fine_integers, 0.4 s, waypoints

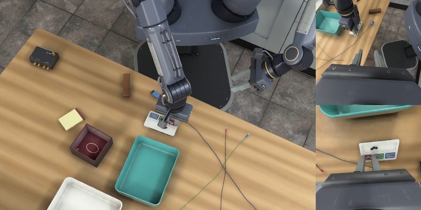R 500 -134 22, 0 0 -100, -45 -89 0, 19. L 445 68 160, -8 -68 -73, -96 24 -12, 36. Base. Camera 1132 -274 1402, -45 6 -89, 9 100 2
50036,-13441,2181,30523,-7342,22,1920,44536,6829,15952,15051,-20285,7348,3589,0,0,0

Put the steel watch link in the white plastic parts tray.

50118,-13414,2120,30529,-7342,36,3420,44535,6832,15951,15051,-20284,7347,3589,3,2,-1
